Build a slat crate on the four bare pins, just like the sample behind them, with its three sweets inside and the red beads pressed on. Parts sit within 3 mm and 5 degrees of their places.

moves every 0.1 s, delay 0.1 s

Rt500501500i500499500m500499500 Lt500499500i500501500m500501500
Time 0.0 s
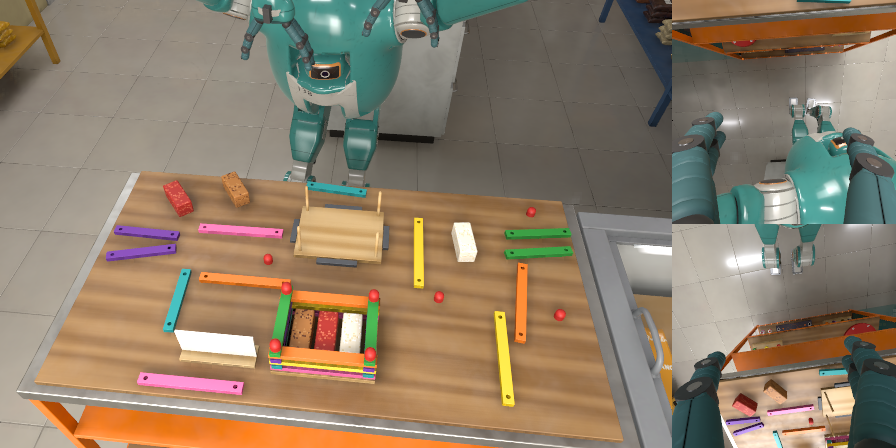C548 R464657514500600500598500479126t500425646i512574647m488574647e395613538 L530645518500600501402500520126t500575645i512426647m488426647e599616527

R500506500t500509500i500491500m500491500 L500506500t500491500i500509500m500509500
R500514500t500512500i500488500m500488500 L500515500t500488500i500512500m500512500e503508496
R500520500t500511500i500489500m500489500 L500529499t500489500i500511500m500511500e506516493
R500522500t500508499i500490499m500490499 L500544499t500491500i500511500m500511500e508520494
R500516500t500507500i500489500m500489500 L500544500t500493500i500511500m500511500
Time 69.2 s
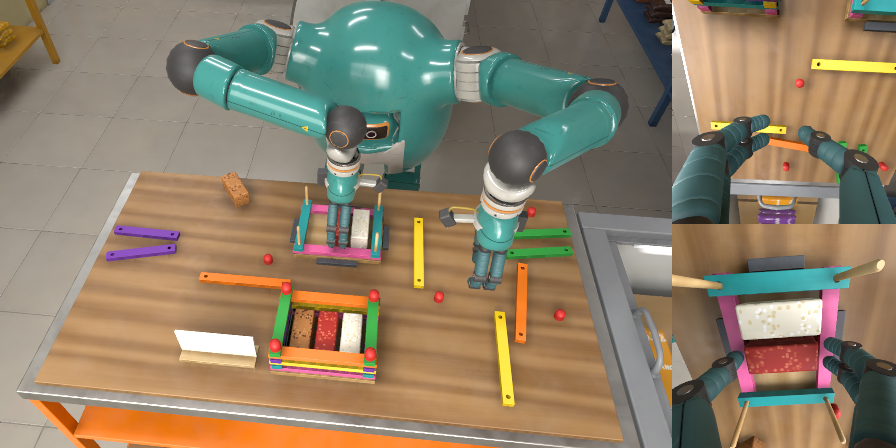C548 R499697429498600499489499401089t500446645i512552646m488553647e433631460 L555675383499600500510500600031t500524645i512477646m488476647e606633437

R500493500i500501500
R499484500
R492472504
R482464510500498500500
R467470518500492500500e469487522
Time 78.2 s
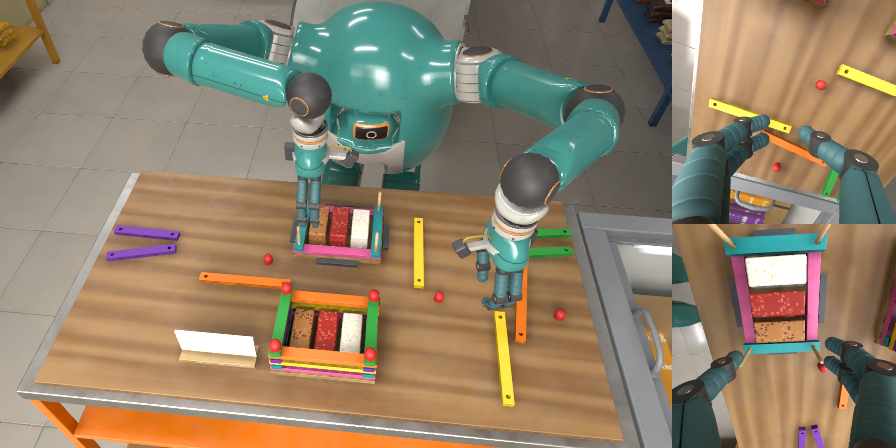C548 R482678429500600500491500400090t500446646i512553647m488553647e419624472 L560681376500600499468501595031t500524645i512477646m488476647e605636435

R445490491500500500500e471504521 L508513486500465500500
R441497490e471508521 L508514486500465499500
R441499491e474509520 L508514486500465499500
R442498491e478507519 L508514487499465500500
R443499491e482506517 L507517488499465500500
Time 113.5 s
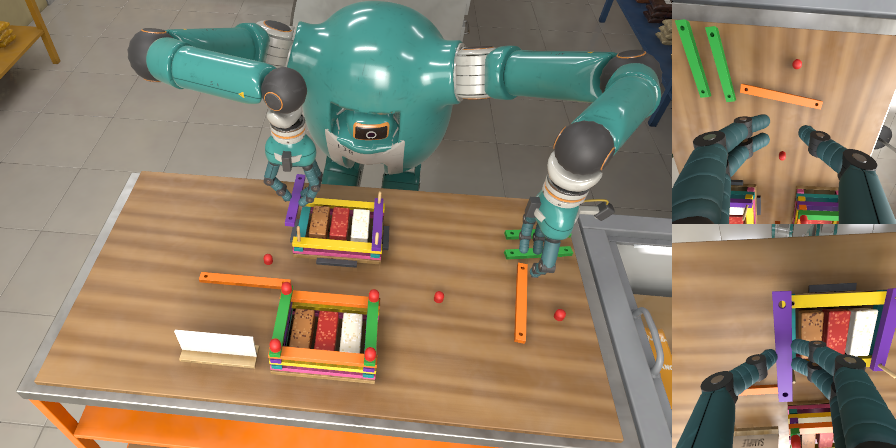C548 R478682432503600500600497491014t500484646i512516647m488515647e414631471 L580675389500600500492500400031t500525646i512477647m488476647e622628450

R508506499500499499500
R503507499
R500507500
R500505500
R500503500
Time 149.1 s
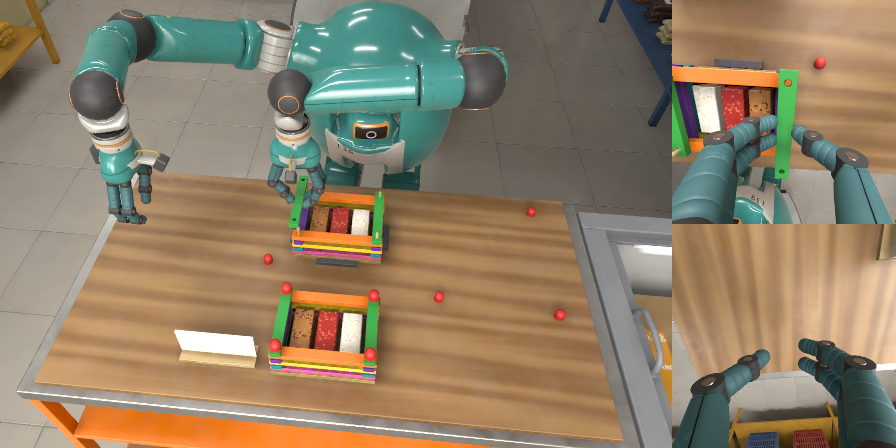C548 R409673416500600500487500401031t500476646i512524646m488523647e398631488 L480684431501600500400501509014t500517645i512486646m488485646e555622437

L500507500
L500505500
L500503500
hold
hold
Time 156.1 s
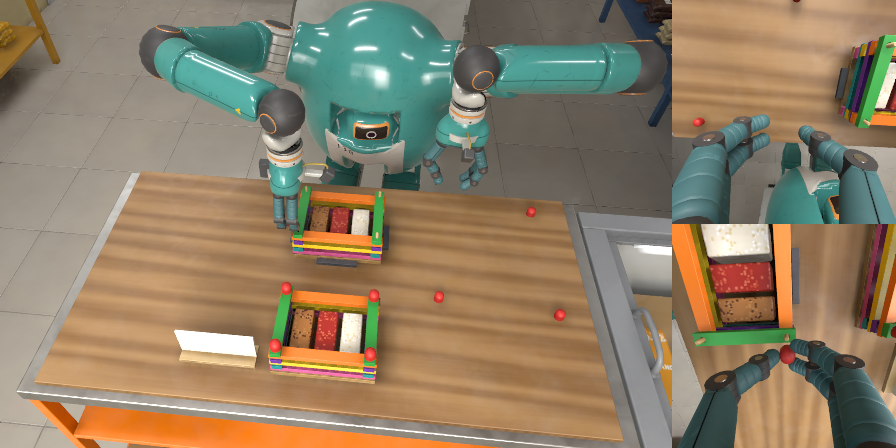C548 R476683419500600500491500400009t500487645i512515646m488513646e420628468 L552675438500600500400500509031t500525646i512477647m488477647e625625454

Ri500498499m500499500
Rt500504499i500495499m500497499
R501500500500500499500t500506498i500493498m500495498
R503501500501500497500
R505502499502500494500i500495499m500497499
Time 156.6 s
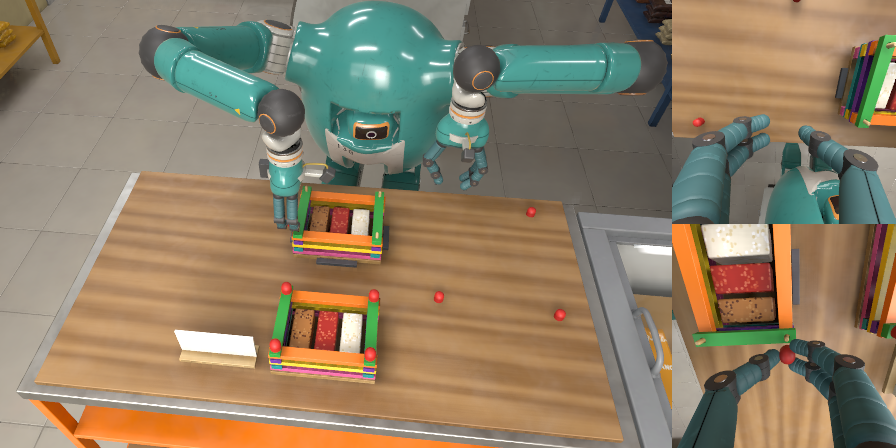C548 R477683419502600501491501400008t500488645i512514646m488512646e420629468 L552675438500600500400500509031t500525646i512477647m488477647e625625454

R505502499502500493500t500504499i500497499m500498500
R504503499502500494500m500499500
R503505500501500496500t500502499i500497499m500499500
R502506500i500498499m500499500
R500505500t500501499m500499500
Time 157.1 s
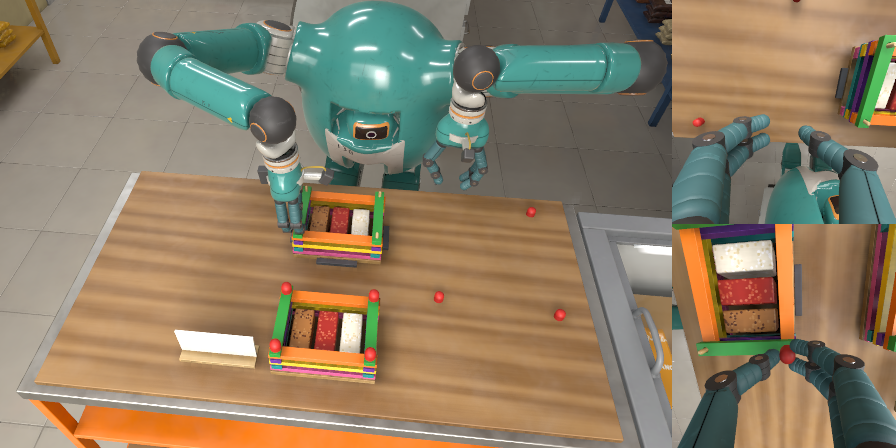C548 R479685419511599503491504400009t500487645i512514646m488512646e418632468 L552675438500600500400500509031t500525646i512477647m488477647e625625454

Rm500501500
R500501500t500501500i500498500
Rt500502499i500497499m500499499
Rt500504499i500496499m500497499
Rt500503499i500497499
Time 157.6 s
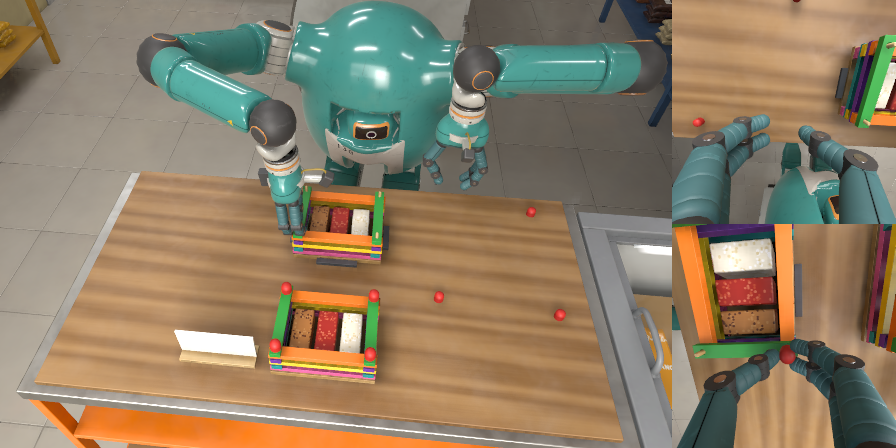C548 R479686419511599503491504400009t500487645i512514646m488513646e418632468 L552675438500600500400500509031t500525646i512477647m488477647e625625454

R500501500t500501500i500499500m500499500
R500502500t500499500i500501500m500502500
R500502500t500497500i500503500m500503500
R500502500t500496500i500504500m500505500
Rt500495500i500505500m500505500
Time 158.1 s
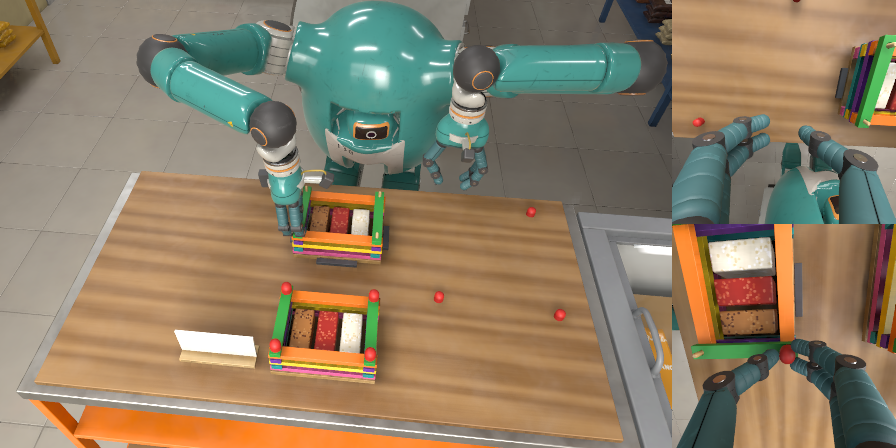C548 R479686419511599503491504400014t500485645i512517646m488515646e418632468 L552675438500600500400500509031t500525646i512477647m488477647e625625454

R500499500t500494500m500505500
R500494500500500501500i500502500
R500489499499500503500
R501486495498500505500
R501487490498500506500
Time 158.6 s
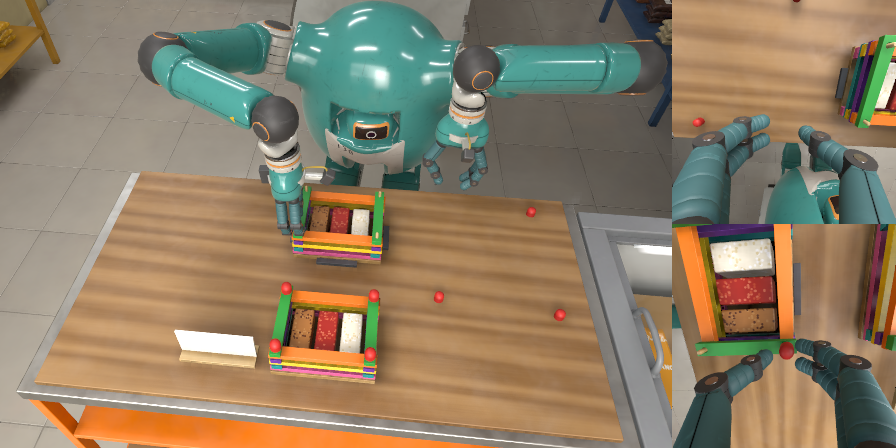C548 R479683418507600502491502400024t500479646i512520647m488520646e420630467 L552675438500600500400500509031t500525646i512477647m488477647e625625454

R501494486499500506500
R500501485499500505500e515495494
R500505490e508498497
R500506497
R500508500
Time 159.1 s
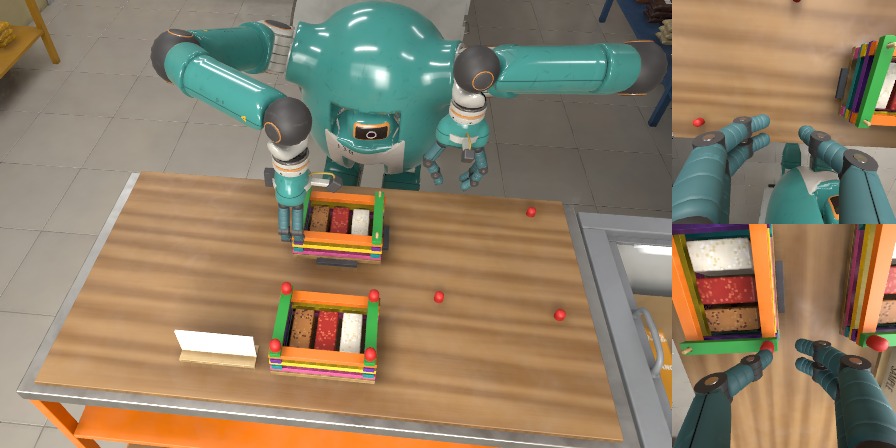C548 R479682412500600500491500400024t500479645i512520647m488520646e426628465 L552675438500600500400500509031t500525646i512477647m488477647e625625454

R500509500
R500511500
R499513499
R499512499t500497502
hold
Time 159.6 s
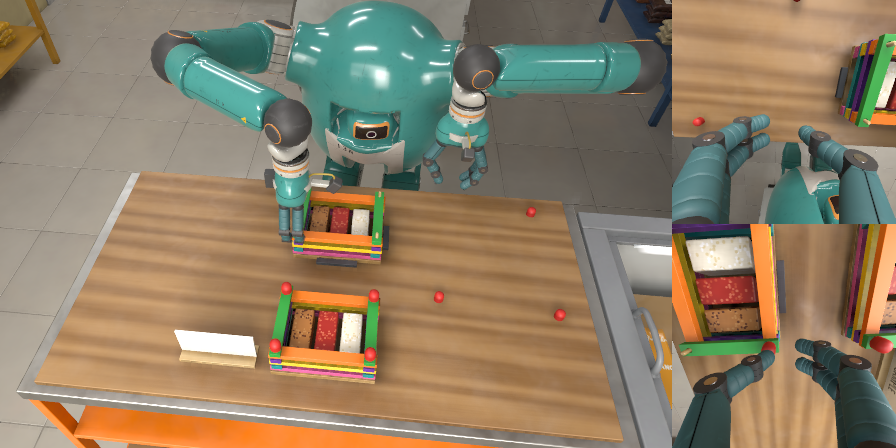C548 R479683413500600500491500400022t500481644i512520647m488520646e426629465 L552675438500600500400500509031t500525646i512477647m488477647e625625454

Rt500496503
Rt500495503
hold
Rt500495504
R499513499t500494504
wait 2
R499506499t500493503 L506500500t500499500m500501500
R497498499 L515501501t500496499i500503499m500503499
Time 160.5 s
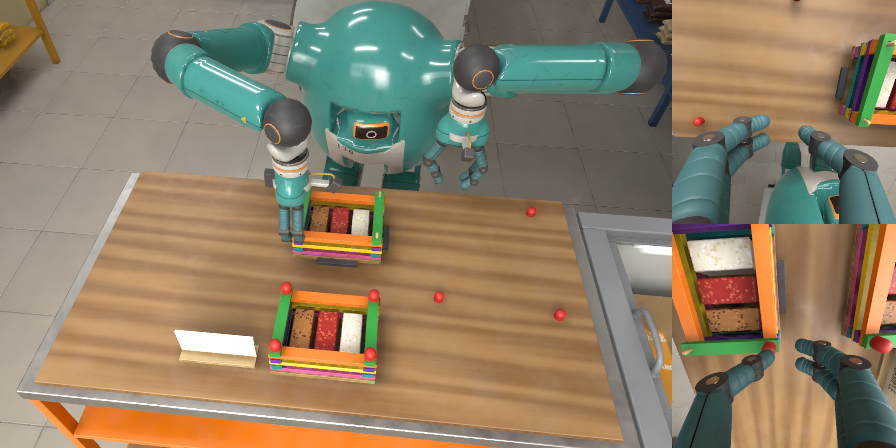C548 R479682413501600501491501400022t500481645i512520647m488520646e426629465 L552675438500600500400500509031t500525646i512477647m488477647e626625455

R483488500t500493503 L531507504500501500500t500499500i500501500m500501500
R466479502t500495502 L545515508500503500500t500496499i500503499m500503499
R452481503t500502499e473494520 L553520511500505500500t500501500i500500501m500499500
R443489502t500504498e470498522 L556522511500505500500
R439494502t500505497e469502523 L555523510500505499500m500499501
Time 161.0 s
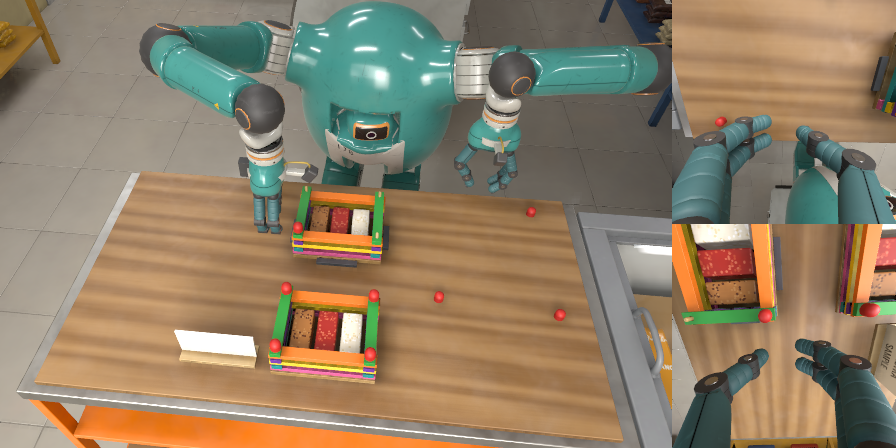C548 R463675413500600500491500400028t500475648i512520647m488520646e415627472 L574682442500600500401500514026t500522645i512478646m488479646e644636474

R439497502e472504522 L553525510500505499500
R440497502t500501499 L547528509500504499500e519524550
R442498502 L539529508e512521542
R445498501 L524525504500501500500e506513527
R451500501 L511520501e502506513
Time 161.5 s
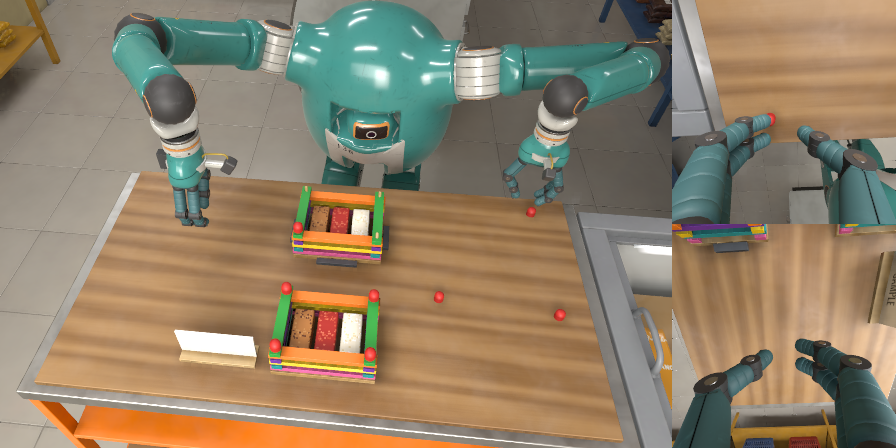C548 R430673414500600500491500400024t500479645i512520647m488520646e403630483 L599696447500600500402500520028t500523645i512478647m488478647e653648499

R464500501 L503511500
R477502501
R489500500
hold
hold
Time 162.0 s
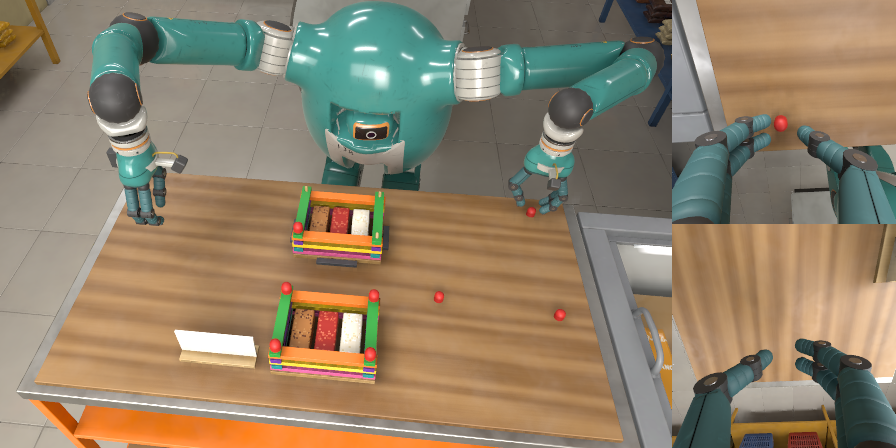C548 R416673414500600500491500400024t500479645i512520647m488520646e400631485 L600700447500600500402500520028t500523645i512478647m488478647e653648500

R501501500
hold
hold
hold
L501506499t500492501i500506500m500506500
